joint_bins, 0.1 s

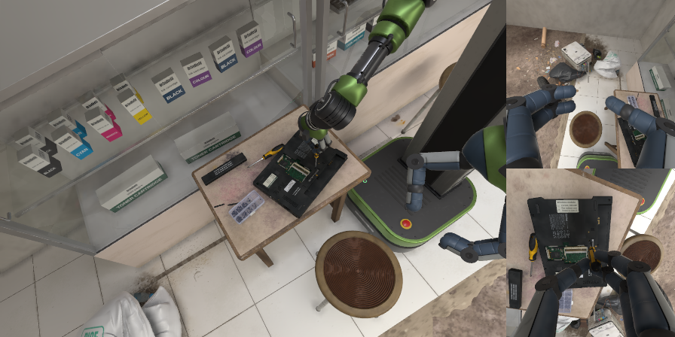R joints -17 1 70 -39 -73 -84, 435 -177 815, -5 3 -100, -38 92 5, 0, tips 0 -7 144, 12 14 146, -12 5 146. L joints 10 -3 132 47 -87 79, 558 202 1234, 76 0 -64, 1 -100 1, 38, tips 0 28 129, 12 -27 130, -12 -27 130. Torso joints 822. Camera 734 207 1608, -10 -48 -87, -84 51 -18

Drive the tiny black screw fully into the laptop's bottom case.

132 122 134 139 154 86 0 128 128 128 128 128 128 128 128 128 128 128 128 128 128 128 75 128 128 128 128 128 128 128 128 128 128
